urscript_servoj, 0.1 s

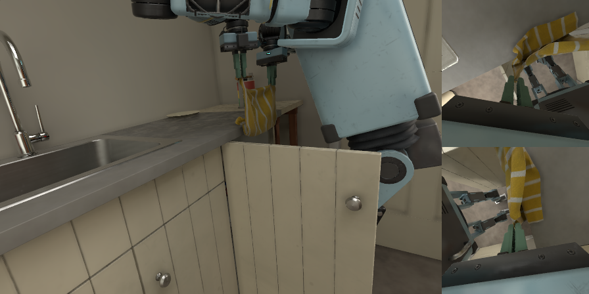R joints 107 32 -79 140 95 -88 24, 266 -68 1044, -2 17 -99, 100 -8 -4, 2. L joints 119 40 -81 139 106 -95 60, 289 139 1086, 2 0 -100, -64 -77 -1, 8. Torso joints 469. Base. Camera -94 836 1064, 56 -78 -26, -83 -55 -12
servoj([1.8669, 0.5515, -1.3838, 2.4411, 1.6589, -1.5302, 0.4109]) # right
rq_move(249) # right
servoj([2.0699, 0.7034, -1.4073, 2.4193, 1.8561, -1.6537, 1.0426]) # left
rq_move(237) # left
set_torso([0.469])
set_base([0.000, 0.000, 0.0000])

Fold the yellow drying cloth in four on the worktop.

servoj([1.7953, 0.5646, -1.4281, 2.4142, 1.6136, -1.5003, 0.3666]) # right
rq_move(255) # right
servoj([1.9943, 0.7130, -1.4550, 2.3900, 1.8058, -1.6367, 1.0007]) # left
rq_move(241) # left
